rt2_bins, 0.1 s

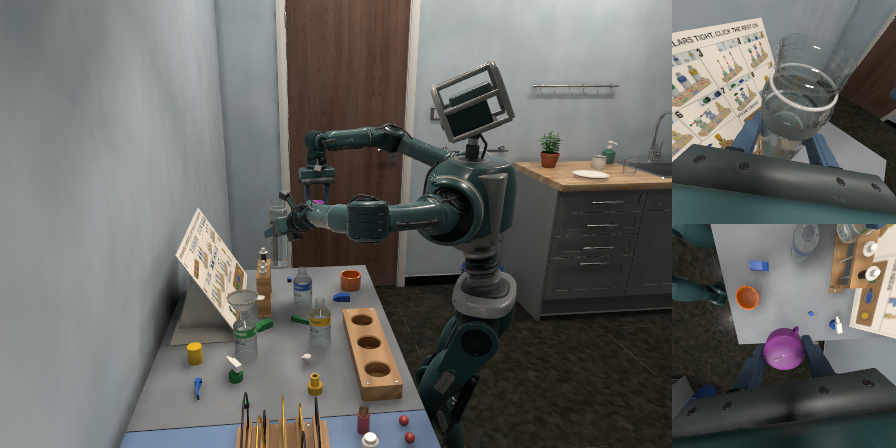R 505 42 288, 0 1 -100, 76 65 1, 49. L 541 244 252, 77 -41 -49, -48 -88 -3, 54. Base. Camera -165 1419 753, 38 -87 -33, -92 -40 1

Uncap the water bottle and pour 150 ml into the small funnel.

0 128 128 128 128 128 128 163 129 138 137 133 129 131 152 128 128 128
